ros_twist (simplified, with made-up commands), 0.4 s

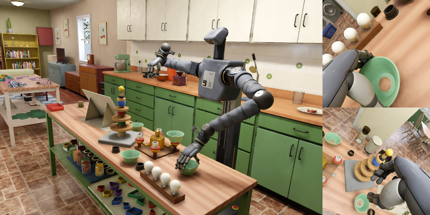R 429 -210 442, 0 0 -100, 98 21 0, 25, tips 15 27 125, 24 66 125, 6 67 125, -10 41 66, -22 39 59. L 471 350 38, 1 0 -100, -100 -2 -1, 96, tips 15 23 118, 21 -110 122, 4 -95 125, -12 -94 122, -28 -101 104. Base. Camera 1111 1329 663, -42 -87 -26, -90 43 3

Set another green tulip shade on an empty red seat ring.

right_twist: {linear: {x: 0.000, y: 0.000, z: 0.000}, angular: {x: 0.00, y: 0.00, z: 0.00}}
right_gripper: {position: 0.024}
right_thumb: {thumb_x: 0.000, thumb_y: 0.000, thumb_z: 0.000}
right_index: {index_x: 0.000, index_y: 0.000, index_z: 0.000}
right_middle: {middle_x: 0.000, middle_y: 0.000, middle_z: 0.000}
right_ring: {ring_x: 0.000, ring_y: 0.000, ring_z: 0.000}
right_little: {little_x: 0.000, little_y: 0.000, little_z: 0.000}
left_twist: {linear: {x: 0.000, y: 0.000, z: 0.000}, angular: {x: 0.00, y: 0.00, z: 0.00}}
left_gripper: {position: 0.091}
left_thumb: {thumb_x: 0.000, thumb_y: -0.020, thumb_z: 0.008}
left_index: {index_x: 0.000, index_y: 0.006, index_z: 0.003}
left_middle: {middle_x: 0.000, middle_y: -0.001, middle_z: 0.000}
left_ring: {ring_x: 0.000, ring_y: -0.015, ring_z: 0.000}
left_little: {little_x: 0.000, little_y: -0.006, little_z: -0.004}
cmd_vel: {linear: {x: 0.000, y: 0.000}, angular: {z: 0.000}}
